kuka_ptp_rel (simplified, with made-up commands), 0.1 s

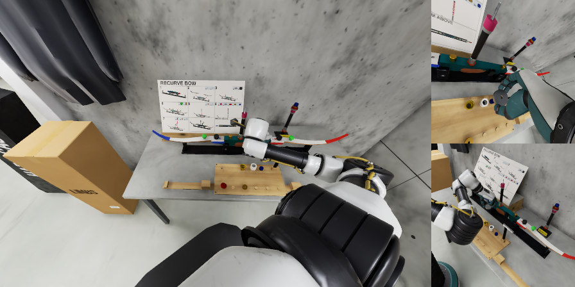R joints -19 65 127 22 -97 101, 339 -480 224, 0 -1 -100, 34 -94 1, 35, tips 15 21 124, 24 71 126, 6 72 125, -10 42 56, -22 42 51. Torso joints 442. Base. Head -34 47. Camera 56 -51 756, 56 -38 -73, -57 -82 0

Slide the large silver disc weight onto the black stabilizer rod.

PTP_REL {A1 6.28, A2 -2.88, A3 -2.23, A4 -1.27, A5 -2.69, A6 -5.81}
GRIP(20.1)
